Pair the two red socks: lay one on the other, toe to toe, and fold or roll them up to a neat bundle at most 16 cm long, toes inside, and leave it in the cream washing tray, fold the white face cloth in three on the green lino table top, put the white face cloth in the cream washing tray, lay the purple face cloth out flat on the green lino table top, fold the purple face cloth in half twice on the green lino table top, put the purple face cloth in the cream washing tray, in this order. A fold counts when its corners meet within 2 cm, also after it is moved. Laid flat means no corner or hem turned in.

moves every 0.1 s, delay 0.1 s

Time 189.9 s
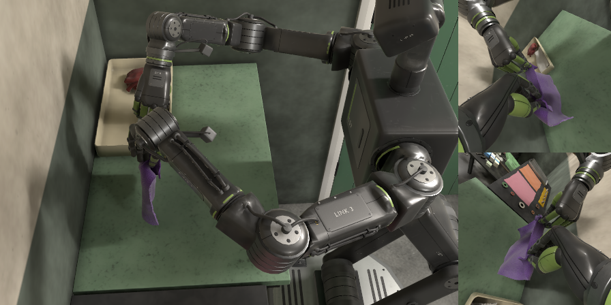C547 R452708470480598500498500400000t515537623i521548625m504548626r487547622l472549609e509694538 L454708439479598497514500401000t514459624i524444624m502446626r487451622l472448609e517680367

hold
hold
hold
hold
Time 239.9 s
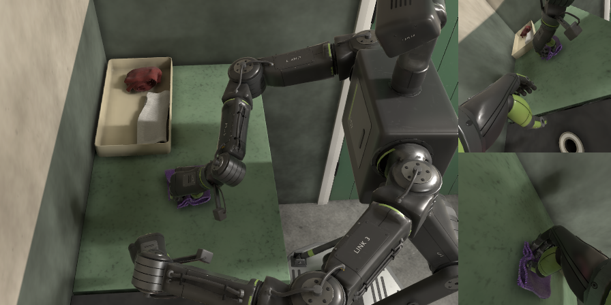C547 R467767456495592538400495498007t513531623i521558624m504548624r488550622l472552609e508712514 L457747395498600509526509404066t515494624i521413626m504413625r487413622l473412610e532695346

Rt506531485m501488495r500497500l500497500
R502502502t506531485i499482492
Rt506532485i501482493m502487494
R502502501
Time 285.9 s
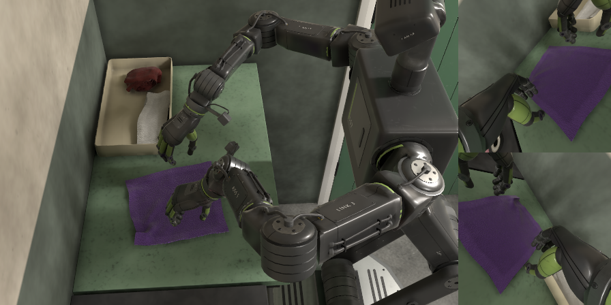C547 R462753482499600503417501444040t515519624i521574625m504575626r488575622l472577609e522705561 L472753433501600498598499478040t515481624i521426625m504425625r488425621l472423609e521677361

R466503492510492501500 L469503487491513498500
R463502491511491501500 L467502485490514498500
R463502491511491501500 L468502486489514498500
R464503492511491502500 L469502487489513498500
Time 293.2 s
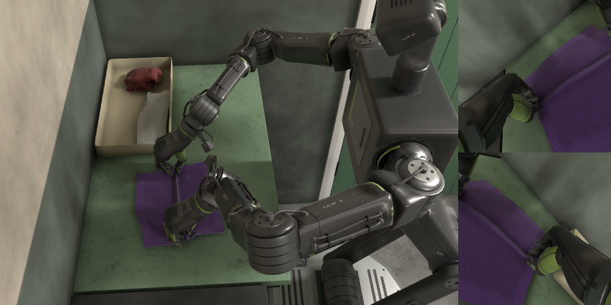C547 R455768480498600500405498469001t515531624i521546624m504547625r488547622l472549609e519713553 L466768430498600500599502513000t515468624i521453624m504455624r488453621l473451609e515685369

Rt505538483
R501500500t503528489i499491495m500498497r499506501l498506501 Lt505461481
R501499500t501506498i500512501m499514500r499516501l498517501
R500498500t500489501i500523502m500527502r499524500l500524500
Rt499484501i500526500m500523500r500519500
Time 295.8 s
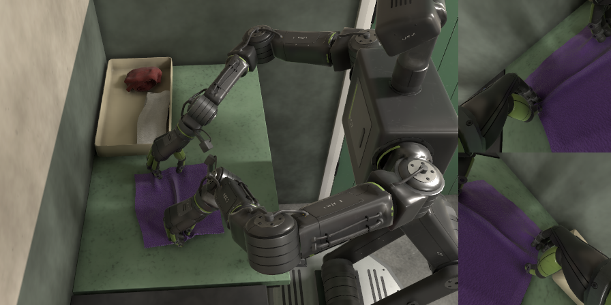C547 R454768480498600500405498469037t515520625i521572625m504572626r488572622l472574609e518712553 L466768430498600500599502513000t515467624i521453625m504454625r488453621l473451609e515685369

Rt500501500i500495500m500494500r500495500l500495500
Ri500495500m500494500r500495500l500495500
Ri500495500m500494500r500495500l500495500
Ri500495500m500494500r500495500l501495500
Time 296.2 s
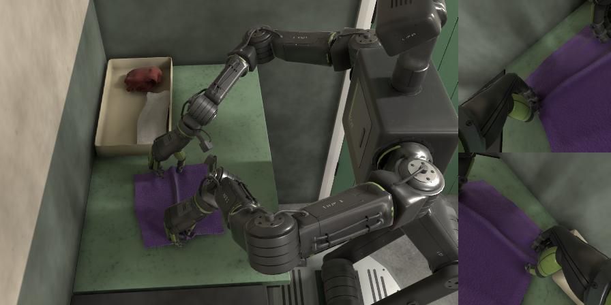C547 R453768480498600500405498469031t514520625i521566625m504565626r488566622l472567609e518712553 L466768430498600500599502514000t515467624i521453625m504454625r488453621l473451609e515685369

Ri500495500m500494500r500495500l501495500
Ri500494500m500494500r500495500l500495500
Ri500494500m500494500r500495500l500495500
Ri500494499m500494499r500495500l500495500
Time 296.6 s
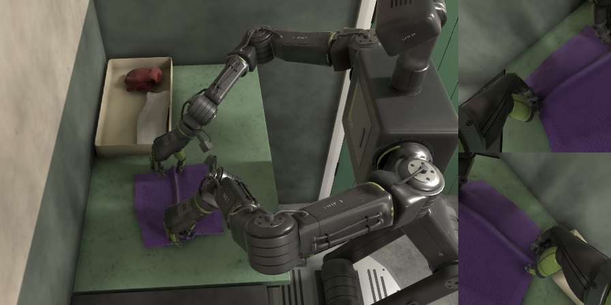C547 R453768479498600500405498469025t514519625i521560626m504558626r488560622l472561609e518712552 L466768430498600500599502514000t515467624i521453625m504454625r488453621l473451609e515685369

Ri500494499m500493499r500495500l500495500
Ri500494500m500494500r500495500l500495500
Rm500495500r500495500l500495500
Ri500495500m500495500r500495500l500495500
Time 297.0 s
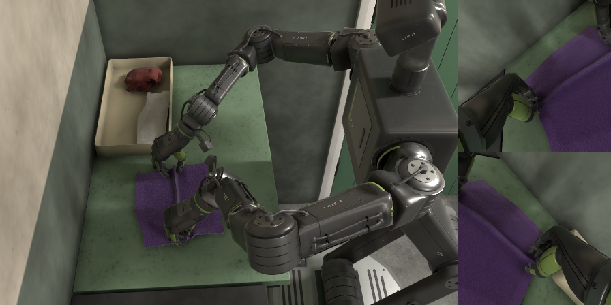C547 R453768479498600500405498469018t514519625i521554626m504551626r488554622l472555609e518712552 L466768430498600500599502513000t515467624i521453625m504454625r488453621l473451609e515685369

Ri500494498r500495500l500495500
Rt501514498m500498499r500495500
Rt503529493i499488495m500494497
Rt505542485i498484492m501491494
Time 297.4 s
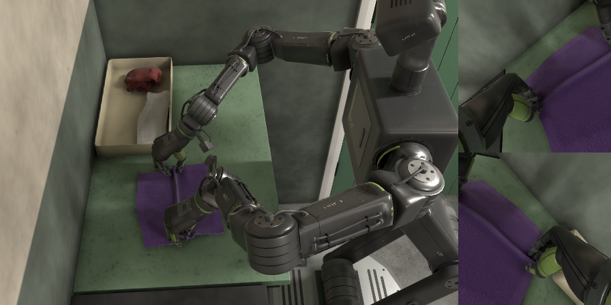C547 R454768479498600500405498469009t514523625i521548624m504547625r488548622l472549609e518712552 L466768430498600500599502513000t515467624i521453625m504454625r488453621l473451609e515685369

R501503500t505540482i498483491m501489494
Rt504537483i497482491m502491495
Ri498481490
Rt505537482i498480489
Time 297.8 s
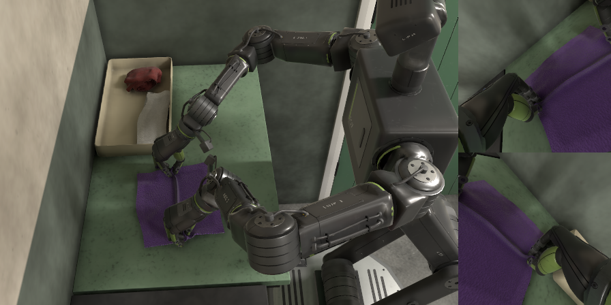C547 R454768479498600500405498469000t515532624i521546624m504545624r488547622l472549609e518712552 L466768430498600500599502513000t515467624i521453625m504454625r488453621l473451609e515685369

Rt505538482
hold
R501500501 L501499499
R501496500 L501495499
R500488500500500499500 L500487499
R500478500500500499500 L499478499500500499500
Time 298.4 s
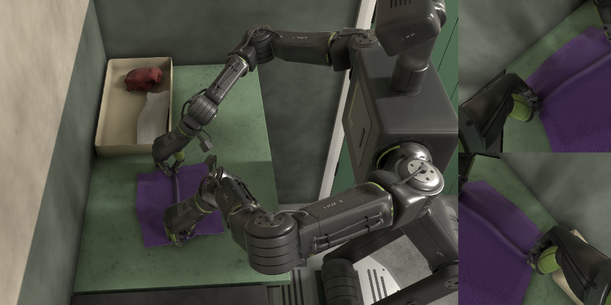C547 R454768479498600500405498469000t515533624i521547624m503545625r488547622l472549609e518712553 L466767430498600500599502514000t515467624i521452625m504454625r488453621l473451609e515685369

R497470499501500499500 L496470499
R491467498 L491466498500500499500e504480499
R484464496 L484463496e504479500
R478462495 L478463495500500499500e503482502
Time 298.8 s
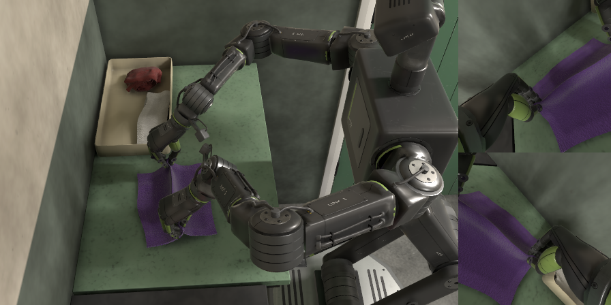C547 R451756479500600500405500469000t515533624i521547625m503545625r488547622l472549609e516706552 L463756429499600500599501514000t515467624i521452625m504454625r488453621l473451609e517678368

R476462495500502500500 L474463494500501499500
R478465496500503500500 L474465495500503500500
R483471498500506500500t505537482 L474471495500506501500
R490480501500509500500 L474480497500509500500
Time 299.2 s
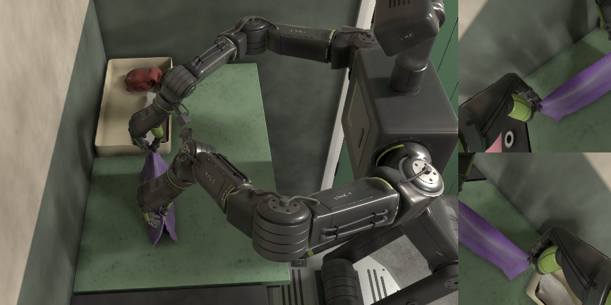C547 R441741477500600500404500471000t515533624i521547625m503545625r488547622l472549609e512699545 L452740427501600500599500512000t515467624i521452625m504454625r488453621l473451609e518671368

R495488502500510501500 L477488498500509500500
R498493503500508501500 L484494499500508501500
R500496502500505500500 L492497499500505501500
L498497499
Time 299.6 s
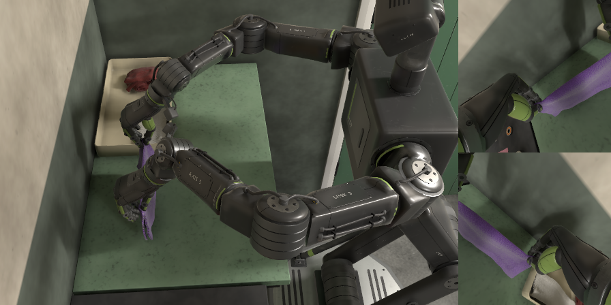C547 R438735477500600500401500484000t515533624i521547625m503545625r488547622l472549609e511695541 L442735426500600500600500499000t515467624i521452625m504454625r488453621l473451609e517672369

hold
hold
L501499500
hold
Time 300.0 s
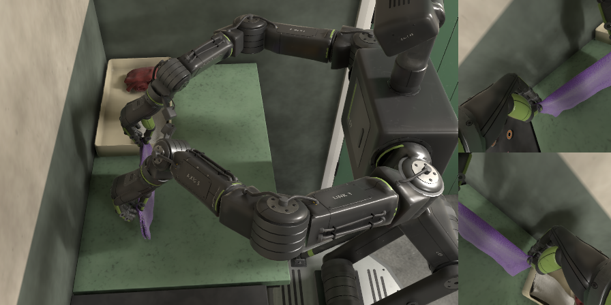C547 R438735477500600500401500486000t515533624i521547625m503545625r488547622l472549609e510695541 L441734426500600500600500497000t516467624i521452625m504454625r488453621l473451609e517672369

R501500501
L501500500
hold
R501499501
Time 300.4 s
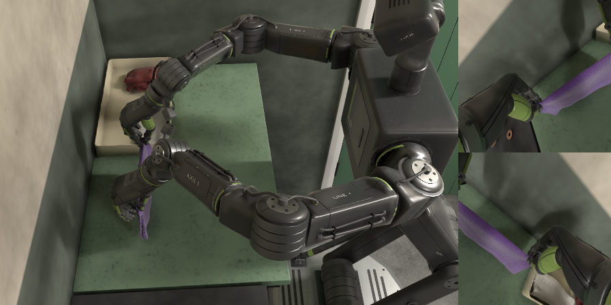C547 R438735478500600500401500485000t515533624i521547625m503545625r488547622l472549609e510695541 L441734426500600500600500497000t516467624i521452625m504454625r488453621l473451609e517672369

hold
hold
hold
hold
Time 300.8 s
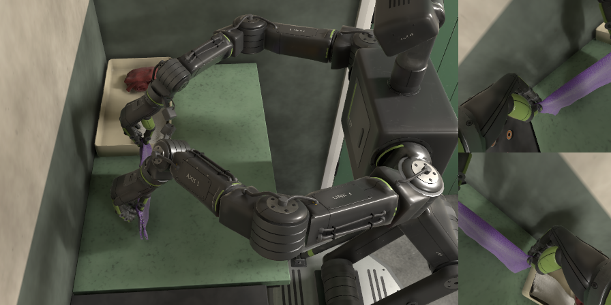C547 R438735478500600500401500485000t515533624i521547625m503545625r488547622l472549609e510695541 L441734426500600500600500497000t516467624i521452625m504454625r488453621l473451609e517672369

hold
hold
hold
R502500501 L501500500
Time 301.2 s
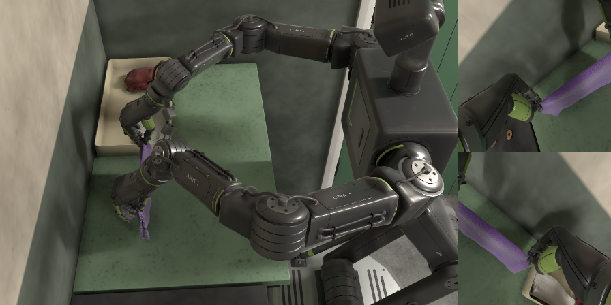C547 R438735478500600500401500485000t515533624i521547625m503545625r488547622l472549609e510695541 L441734426500600500600500497000t516467624i521452625m504454625r488453621l473451609e517672369

R503504501500500503500 L502504500500500502500e499501501
R504509501500500506500e503504508 L504509500500500505500e501502497
R508517502499500510500 L509517500500500510500e502506493
R513525502498500513500 L514526500500500513500
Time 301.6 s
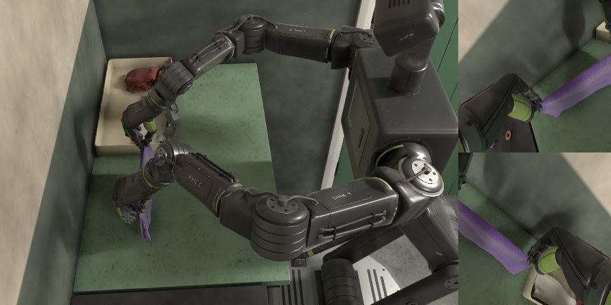C547 R438737478496600500401496485000t515533624i521547625m503545625r488547622l472549609e511696543 L441737426496600500600504498000t516467624i521452625m504454625r488453621l473451609e517672369

R521530502498500514500 L521531501500501514500
R526531501498500514500 L526532502500501515500
R530530502498499512500 L530530502501501513500
R534527502498499510500 L533527502501500511500
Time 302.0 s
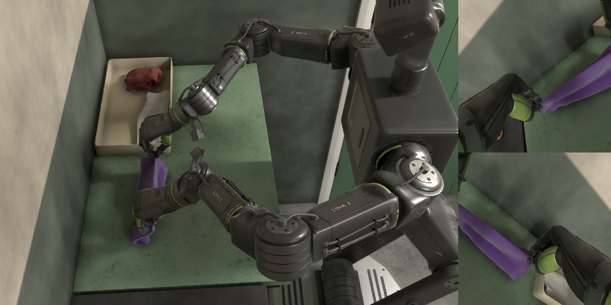C547 R445750478476597498404476486000t515534624i521548625m503545625r488547622l472549609e517707552 L449750426476597500597524497000t516467624i521452625m504454625r488453621l473451609e519681363

R537523502498500508500e515521513 L536523503500500508500e502522494
R538518502499500506500t505537482 L538518503500501505500e502517495
R539512502 L539512503500501503500e504514494
R539510502500500501500 L540510502e503513497
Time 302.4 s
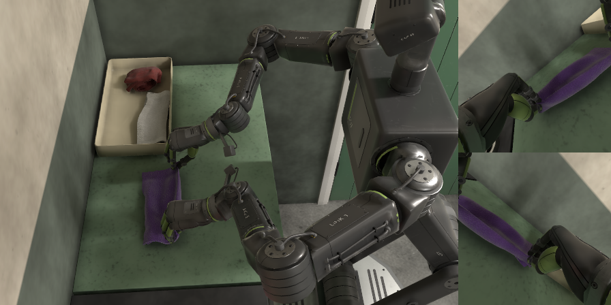C547 R460760479464593495408463486000t515534624i521548625m503545625r488547622l472549609e524716559 L463760427464593501593536497000t515466624i521452625m504454625r488453621l473451609e521691359

R535508501 L536509502e501509499
R529507501 L529507502500500500500
R520506501 L519506502
R512505501 L512505501
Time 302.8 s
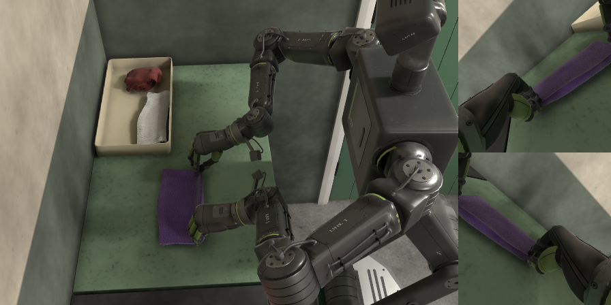C547 R476765480463593495408462487000t515534624i521548625m503546625r488547622l472549609e529721562 L479764428462593501593538497000t515466624i521451625m504454625r488453621l473451609e522697358

hold
R502500500
L501499500
hold
Rt504536483i497479489m502491494r500501500 Lt504464483i497522489m501510494l500499500
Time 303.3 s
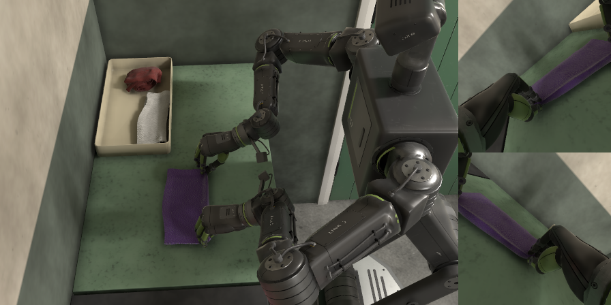C547 R478766480463593495408463486000t515534624i521548625m503545625r488547622l472549609e529722562 L481765428463593501593537497000t516466624i521451625m504454625r488453621l473451609e522697358

R502499500t503525490i499489495m501500498r499508501l498507501 L502499500t503474490i498511495m500501498r499493501l498493502
R503499500t500502498i500511500m500513500r499521502l498518502 L503499500t500498499i500488502m500485501r499483502l497483502
R503498500t499484501i500523501m500527500r499530501l500525501 L503498500t500515501i500476502m499475501r500473501l498474501
R502497501t499479501i499526500m501530501r500521499l502523499 L502497500t500520500i501472499m500473500r500479500l501480499
R501496501i499521499m501519500r501510498 L502496500t500519501i501479498m500483499r501489499
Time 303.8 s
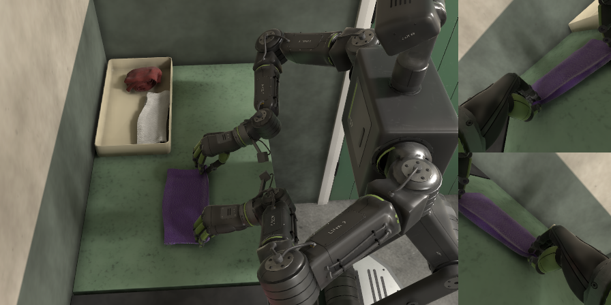C547 R479766480463593495408463486009t515534623i522558625m503558625r486566624l470565611e529722562 L482765428463593501593537497010t515467624i520442627m504441626r487437623l470435611e522698357

R501496500t500492500i499509499r501503499 L502496500t500508500i500491499m500492500r500494499l502493499
R502495500t500499500 L502495500t500501500i500498500m500497500
R502494500 L502494500
R502493500 L502493500i500501500r500499500
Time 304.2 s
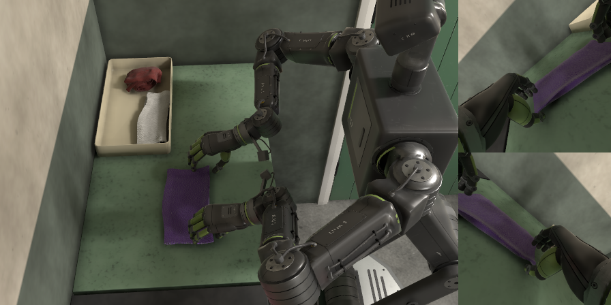C547 R479764480463593495408463486046t515516624i521577625m504577625r487577622l472579609e529721562 L482764428463593501593537497046t515484624i521422625m504423626r487424622l472421610e522697357

R502492500 L502492500
R503488500 L502488500e500492500
R503485500 L503485500e500488498
R501489500500498499500 L502489500499502499500
